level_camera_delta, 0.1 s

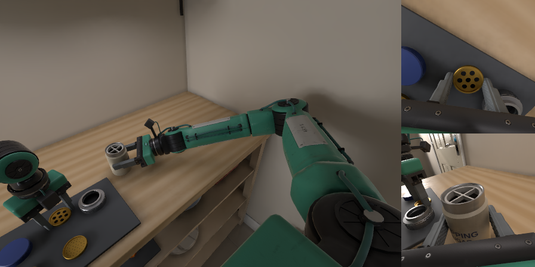R -281 453 452, -95 18 -25, -26 0 97, 65. L -384 483 267, 1 100 1, 43 -1 90, 51. Base. Camera 505, 0 61 80, 100 0 0

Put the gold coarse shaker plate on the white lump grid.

R500503500500500499490 L500499500500500500490 B500500500
